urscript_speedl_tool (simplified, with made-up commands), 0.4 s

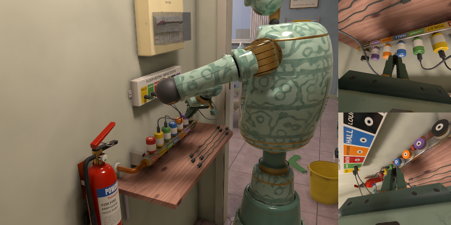R 114 343 1352, -74 67 -9, 51 64 57, 11. L 77 421 1266, -43 75 50, -84 -13 -52, 12. Base. Camera 615, -1 31 95, 100 4 0

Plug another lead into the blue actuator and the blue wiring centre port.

right: speedl(in_tool([0.133, -0.121, 0.060, 0.36, -0.10, -0.19]), a=5)
right: rq_move(255)
left: speedl(in_tool([-0.097, 0.079, 0.102, -0.16, -0.42, -0.53]), a=5)
left: rq_move(255)
set_base([0.000, 0.000, 0.000])
